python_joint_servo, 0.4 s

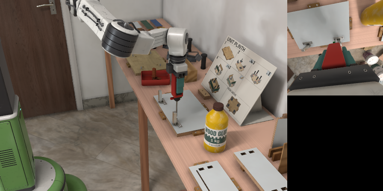R joints 85 86 -115 134 69 -76 -129, 667 -181 174, 0 -2 -100, 3 -100 2, 46. Torso joints 554. Camera 204 -1327 864, 23 83 -51, 96 -28 -3
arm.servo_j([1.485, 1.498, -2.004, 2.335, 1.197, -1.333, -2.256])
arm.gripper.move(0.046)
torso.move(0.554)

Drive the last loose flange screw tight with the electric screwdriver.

arm.servo_j([1.493, 1.488, -2.014, 2.330, 1.185, -1.323, -2.264])
arm.gripper.move(0.037)
